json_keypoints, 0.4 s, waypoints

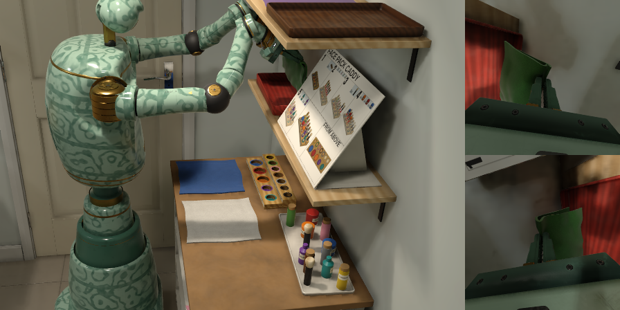R 677 -68 1322, 86 1 -50, -50 2 -86, 4. L 681 103 1328, 86 1 -50, 50 -2 86, 6. Base. Camera 154 -1751 1896, 16 86 -48, 99 -16 4
{"right": {"points": [573.1, -68.5, 1382.7, 682.8, -68.0, 1332.5, 670.6, -67.6, 1311.7]}, "left": {"points": [577.7, 101.3, 1388.2, 688.1, 102.3, 1339.3, 674.9, 102.8, 1316.5]}, "base": [0.0, 0.0, 0.000]}

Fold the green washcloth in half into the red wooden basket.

{"right": {"points": [608.7, -68.1, 1368.4, 718.1, -67.2, 1317.8, 707.3, -66.8, 1299.0]}, "left": {"points": [613.3, 101.5, 1374.6, 724.2, 102.3, 1326.8, 710.5, 102.7, 1302.9]}, "base": [0.0, 0.4, 0.000]}
